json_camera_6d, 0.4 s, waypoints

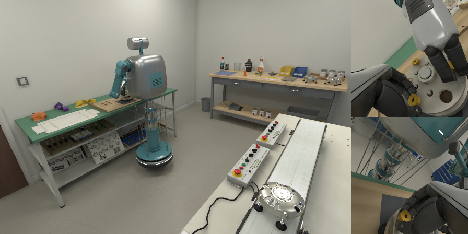R -568 -311 2321, 4 92 40, 22 38 -90, 19, tips 15 28 125, 24 63 126, 6 62 126. L -642 -275 2248, 6 91 41, 75 23 -62, 22, tips 14 -26 124, 24 -64 125, 6 -63 125. Base. Camera 739, -4 -91 -41
{"right": {"position": [-0.568, -0.311, 2.321], "rotation": [0.975, -0.121, 0.187, 0.219, 0.381, -0.898], "gripper": 0.019, "thumb": [0.015, 0.028, 0.125], "index": [0.024, 0.063, 0.126], "middle": [0.006, 0.062, 0.126]}, "left": {"position": [-0.642, -0.275, 2.248], "rotation": [0.658, -0.346, 0.669, 0.751, 0.235, -0.617], "gripper": 0.022, "thumb": [0.014, -0.026, 0.124], "index": [0.024, -0.064, 0.125], "middle": [0.006, -0.063, 0.125]}, "base": [0.000, 0.000, 0.000]}

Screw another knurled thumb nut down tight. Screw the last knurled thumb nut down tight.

{"right": {"position": [-0.568, -0.311, 2.321], "rotation": [0.930, 0.117, -0.349, -0.366, 0.396, -0.842], "gripper": 0.003, "thumb": [0.016, 0.040, 0.122], "index": [0.023, 0.058, 0.124], "middle": [0.006, 0.059, 0.124]}, "left": {"position": [-0.642, -0.275, 2.249], "rotation": [0.967, -0.146, 0.210, 0.251, 0.383, -0.889], "gripper": 0.019, "thumb": [0.015, -0.026, 0.124], "index": [0.024, -0.059, 0.125], "middle": [0.006, -0.062, 0.125]}, "base": [0.000, 0.000, 0.000]}
